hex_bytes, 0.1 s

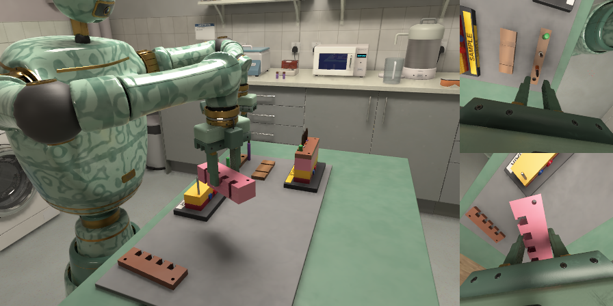R -21 310 607, 0 100 0, 78 0 63, 45. L 16 338 976, 0 100 0, -92 0 39, 24. Base. Camera 468, -1 39 92, 100 3 0

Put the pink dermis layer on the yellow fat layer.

8F58587FE7F5801A3FA54800800800800800800C74800800800
